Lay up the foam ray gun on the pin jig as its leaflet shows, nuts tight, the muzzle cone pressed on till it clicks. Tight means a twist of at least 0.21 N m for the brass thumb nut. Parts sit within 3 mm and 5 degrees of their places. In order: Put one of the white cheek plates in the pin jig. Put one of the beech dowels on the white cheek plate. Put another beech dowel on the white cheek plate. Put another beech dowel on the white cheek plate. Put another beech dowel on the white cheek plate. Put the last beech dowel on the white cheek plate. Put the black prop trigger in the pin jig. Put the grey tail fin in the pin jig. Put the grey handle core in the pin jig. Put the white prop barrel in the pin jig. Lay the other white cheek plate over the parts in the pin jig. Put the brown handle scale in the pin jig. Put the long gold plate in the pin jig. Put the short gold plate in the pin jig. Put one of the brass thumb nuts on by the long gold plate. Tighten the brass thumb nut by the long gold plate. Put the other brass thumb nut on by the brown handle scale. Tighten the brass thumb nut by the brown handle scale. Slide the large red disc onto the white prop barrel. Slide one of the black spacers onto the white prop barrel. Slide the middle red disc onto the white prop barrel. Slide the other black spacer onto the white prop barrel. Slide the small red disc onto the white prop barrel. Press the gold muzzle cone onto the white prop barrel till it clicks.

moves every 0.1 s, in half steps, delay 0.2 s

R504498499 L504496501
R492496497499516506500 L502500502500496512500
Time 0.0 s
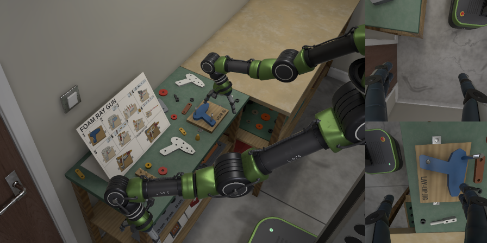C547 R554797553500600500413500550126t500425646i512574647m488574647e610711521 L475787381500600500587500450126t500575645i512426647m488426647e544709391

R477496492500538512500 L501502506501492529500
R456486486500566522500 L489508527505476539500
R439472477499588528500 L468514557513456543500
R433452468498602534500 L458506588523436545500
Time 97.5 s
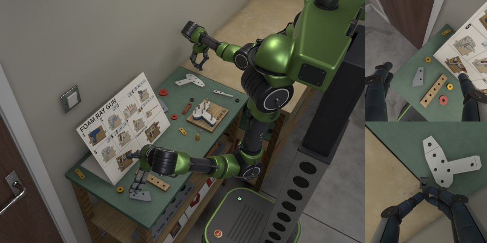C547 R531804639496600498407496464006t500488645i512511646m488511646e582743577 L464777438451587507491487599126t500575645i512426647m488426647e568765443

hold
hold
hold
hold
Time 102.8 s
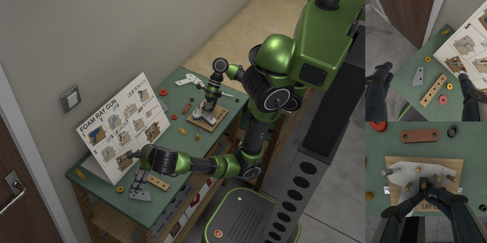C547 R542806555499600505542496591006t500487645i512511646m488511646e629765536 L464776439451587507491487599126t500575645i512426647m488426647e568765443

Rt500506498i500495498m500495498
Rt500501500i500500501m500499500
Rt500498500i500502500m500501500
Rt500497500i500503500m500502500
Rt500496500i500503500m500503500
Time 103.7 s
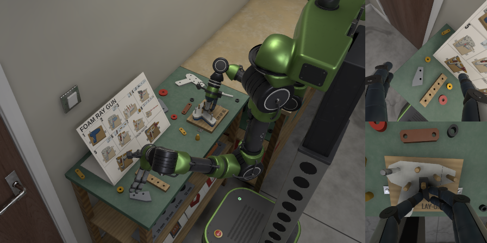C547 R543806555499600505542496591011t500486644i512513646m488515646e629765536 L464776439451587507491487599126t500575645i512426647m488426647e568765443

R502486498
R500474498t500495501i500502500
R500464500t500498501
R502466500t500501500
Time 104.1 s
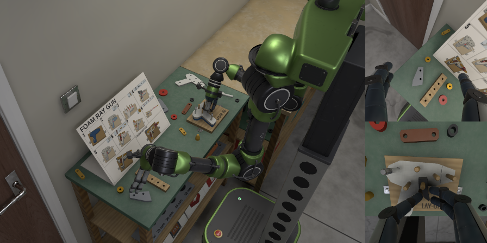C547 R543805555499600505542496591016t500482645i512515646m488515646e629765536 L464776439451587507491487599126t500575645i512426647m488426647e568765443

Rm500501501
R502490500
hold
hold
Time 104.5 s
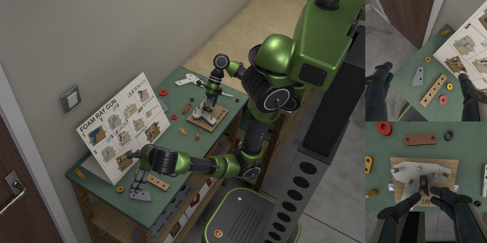C547 R543801555499600505542496591016t500482645i512516646m488516646e628765536 L464776439451587507491487599126t500575645i512426647m488426647e568765443

hold
R510478512500506502500 L504506501482514509500t500496500i500504500m500504500
R521458530501516504500 L508514501460530519500t500488500i500512500m500512500
R542450564503526507500 L514526502441548526500t500488500i500512500m500512500
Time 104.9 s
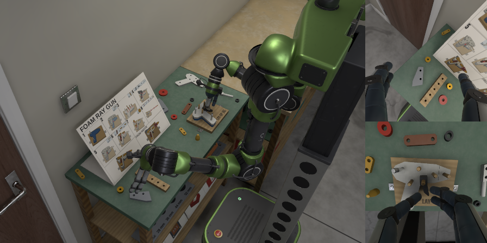C547 R543800556499600505543496590017t500482645i512516646m488516647e628765536 L464777439450586505493489599126t500574646i512427647m488427647e568765443

R559456594503534509500 L518536503430560528500t500489500i500511500m500511500
R569464614503540509500 L518542503425570525500t500489500i500511500m500511500
R575468619502544511500 L516542501423574521500t500489500i500511500m500511500
R571472616504546511500 L514542500426580518500t500489500i500511500m500511500
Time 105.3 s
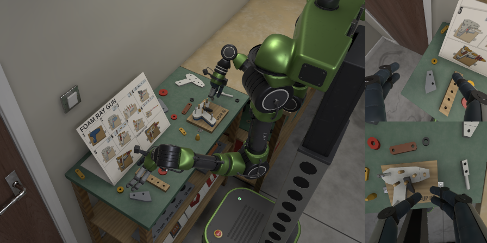C547 R551792570495600506559498581016t500482645i512516646m488516647e631765534 L466782439436577492523528593099t500559646i512443647m488443647e576765445

R568474611505546509500 L514540498427582514500t500489500i500511500m500511500
R565474605507546509500 L514538498430586508500t500489500i500511500m500511500
R563474602507548509500 L513536498433586502500t500489500i500511500m500511500
R563474602504548511500 L511534498434588497500t500496500i500503500m500503500
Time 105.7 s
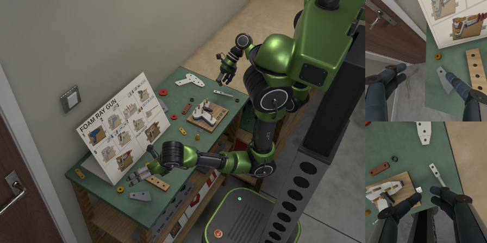C547 R562787589491599509578502562016t500482645i512516646m488516647e631765532 L468789439426567494555565552072t500545646i512456647m488456647e581764445

R563472604504548511500 L511534498436590493500t500484497i500512498m500512498
R566470609505546509500 L509532497439592487500t500496499i500503499m500503499
R569470614505546509500 L509532497440592481500t500485497i500512498m500512498
R571472616505544509500 L509532497443590476500t500505501i500497501m500497501
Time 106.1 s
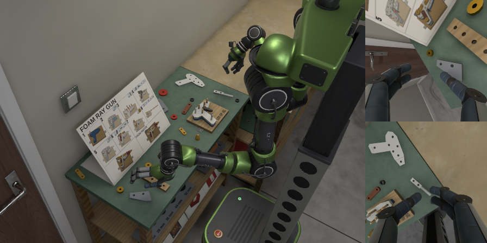C547 R573783607487598514592506538016t500482645i512516646m488516647e628765535 L469795439428569508569572491049t500532644i512466646m488466646e580764445

R568472613505542509500 L509534497444590470500
R560476598505538507500 L509536497448590462500
R547482577505532507500 L508536499451588455500i500498500m500498500
R530490548 L506538499454586449500
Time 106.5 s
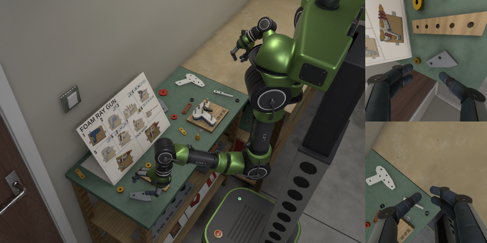C547 R584778626486597519598511515016t500482645i512516646m488516647e626765543 L471801439448584516558549434055t500536645i512464647m488464647e574765444

R516494523502510502500 L506538499457582444500
L504534499461570444500
L502526500468556450500
L502516500480536466500
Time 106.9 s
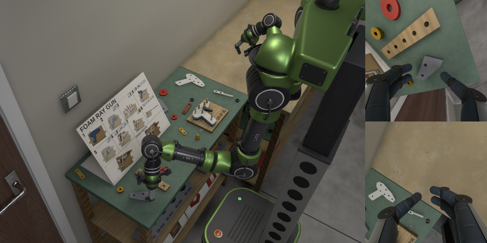C547 R588777633486597521599513506016t500482645i512516646m488516647e626765546 L472808439484598509527513405056t500537645i512464647m488464647e561765444

hold
hold
hold
hold
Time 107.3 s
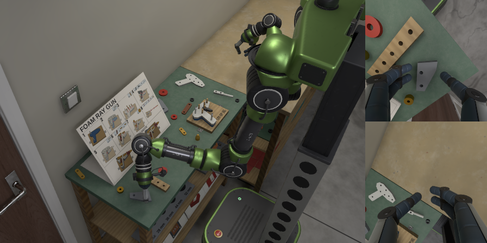C547 R588777633486597521599513506016t500482645i512516646m488516647e626765546 L473811439500600502513502401056t500537645i512464647m488464647e556764445

R500498498
L500500500
hold
R500498498 L498502500
hold
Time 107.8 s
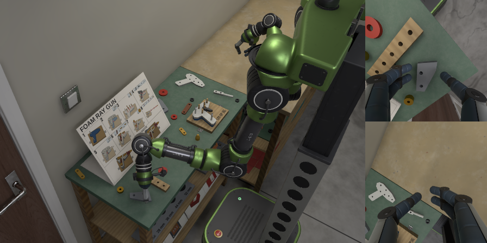C547 R587777633486597521599513506016t500482645i512516646m488516647e626765546 L473811439500600502513502401056t500537645i512464647m488464647e556764445

hold
hold
L503516496
L507530497502500500500
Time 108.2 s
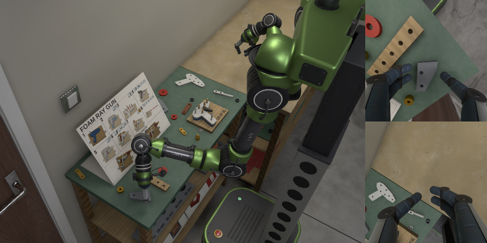C547 R587777633486597521599513506016t500482645i512516646m488516647e626765546 L472811439500600502513502401056t500537645i512464647m488464647e555764445

L507536497
L504530499
L502518498
hold
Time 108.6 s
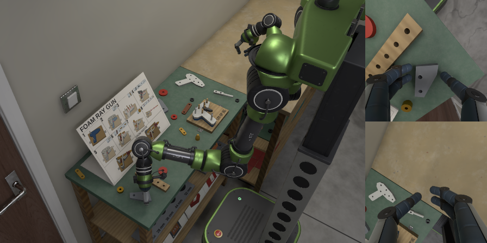C547 R587777633486597521599513506016t500482645i512516646m488516647e626765546 L473816438500600502513502401056t500537645i512464647m488464647e556764445

hold
Lt500501500
hold
hold
Lt500496500i500505500m500505500
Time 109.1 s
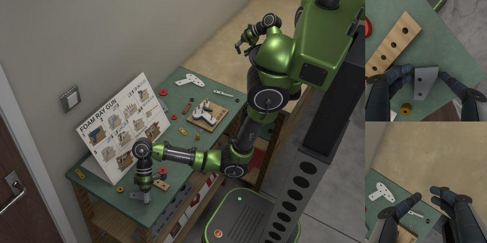C547 R587777633486597521599513506016t500482645i512516646m488516647e626765546 L473817438500600502513502401056t500537645i512464647m488464647e556764445

hold
Lt500495500i500505500m500505500
Li500505500m500505500
Lt500495500i500505500m500505500
Li500505500m500505500
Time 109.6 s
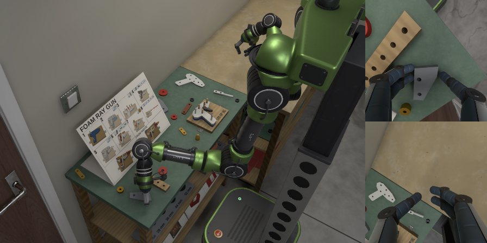C547 R587777633486597521599513506016t500482645i512516646m488516647e626765546 L473817438500600502513502401048t500534645i512469647m488469647e556764445

Lt500495500i500505500m500505500
Lt500500501i500505500m500501500
Lt500498500i500501500m500502500
Lt500492499i500504499m500505499
Lt500487497i500508498m500509498
Lt500485496i500509497m500510497
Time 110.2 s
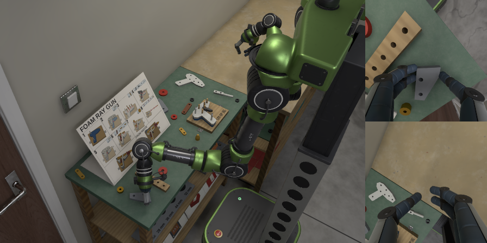C547 R587777633486597521599513506016t500482645i512516646m488516647e626765546 L473817438500600502513502401042t500533646i512474647m488474647e556764445

L502498500i500510497m500511497
L502492500
L500480500i500511497
L500468498
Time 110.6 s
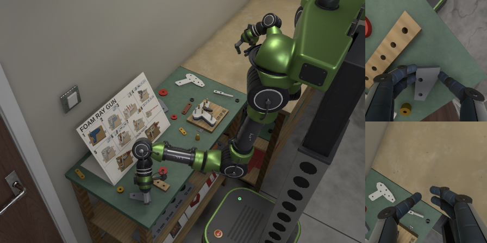C547 R587777633486597521599513506016t500482645i512516646m488516647e626765546 L473817438500600502513502401040t500531645i512474647m488474647e557765445

L500468498
L502478498
hold
hold
